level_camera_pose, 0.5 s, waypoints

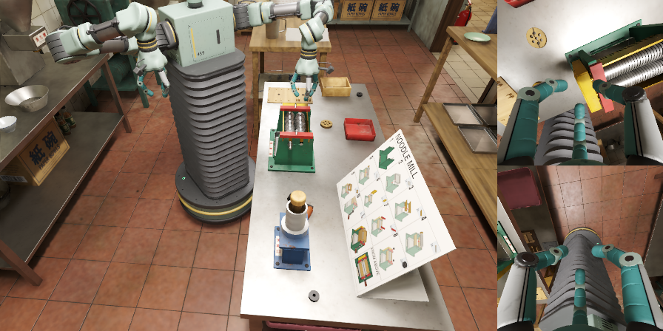R -324 542 954, 0 100 0, -73 0 68, 42, tips 0 -29 146, 25 15 147, -25 15 146. L 210 659 1101, -1 99 -14, 5 -14 -99, 44, tips 0 30 147, 26 -16 147, -26 -16 147. Base. Camera 853, -2 69 72, 100 3 0
R419635489500600500427500568042t500500500i500500500m500500500 L552665525499599486505486401044t500500500i500500500m500500500 B500500500

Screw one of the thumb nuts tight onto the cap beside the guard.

Rt500499500 L579671549499599490582495444044t500499500
